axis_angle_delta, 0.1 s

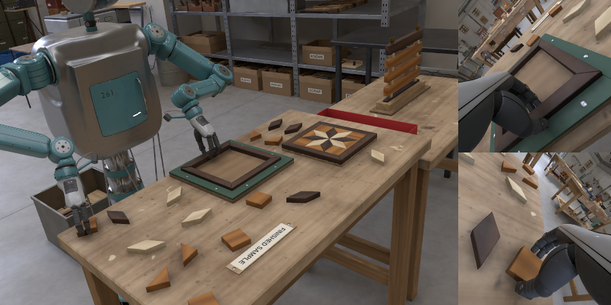R 401 -350 22, 0 0 -100, 89 -45 0, 58, tips 15 10 124, 21 84 125, 4 83 125. L 407 138 35, 0 0 -100, -100 -1 0, 22, tips 15 -28 124, 21 -65 126, 5 -66 125. Base. Camera 1455 -738 687, -66 61 -43, 72 69 -12

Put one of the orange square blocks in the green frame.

right position: 0.0 0.0 0.0; gripper: 5.1; thumb: 0.0 0.2 0.0; index: 0.0 -0.1 0.0; middle: 0.1 0.0 0.0
left position: -0.1 0.0 0.1; gripper: 2.5; thumb: 0.0 0.2 0.0; index: 0.0 -0.2 0.0; middle: 0.0 -0.2 0.0
